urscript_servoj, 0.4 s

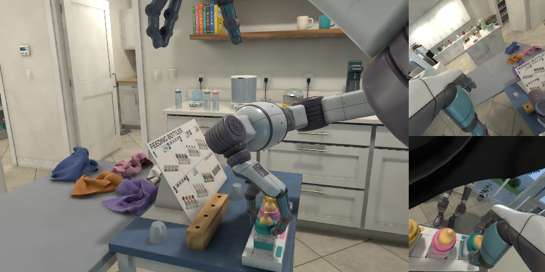R joints 96 24 -80 91 110 -93 -91, 596 34 110, 0 0 -100, -92 38 0, 47, tips 22 23 153, 29 90 154, 6 90 155. L joints 121 46 -56 104 72 -104 49, 715 213 568, 0 0 -100, -100 0 0, 119, tips 22 14 152, 30 -130 154, 6 -130 154. Torso joints 463. Base. Camera 529 785 535, 29 -93 -25, -96 -29 -2
servoj([1.6712, 0.4254, -1.3938, 1.5923, 1.9161, -1.6249, -1.5841]) # right
rq_move(155) # right
set_thumb([0.022, 0.023, 0.153]) # right
set_index([0.029, 0.090, 0.154]) # right
set_middle([0.006, 0.090, 0.155]) # right
servoj([2.1178, 0.8082, -0.9859, 1.8113, 1.2557, -1.8223, 0.8570]) # left
rq_move(0) # left
set_thumb([0.022, 0.014, 0.152]) # left
set_index([0.030, -0.130, 0.154]) # left
set_middle([0.006, -0.130, 0.154]) # left
set_torso([0.463])
set_base([0.000, 0.000, 0.0000])

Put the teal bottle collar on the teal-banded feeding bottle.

servoj([1.6585, 0.4475, -1.3817, 1.6145, 1.9055, -1.5766, -1.4948]) # right
rq_move(187) # right
set_thumb([0.023, 0.041, 0.150]) # right
set_index([0.030, 0.079, 0.152]) # right
set_middle([0.006, 0.084, 0.153]) # right
servoj([2.1194, 0.8064, -0.9861, 1.8106, 1.2556, -1.8237, 0.8575]) # left
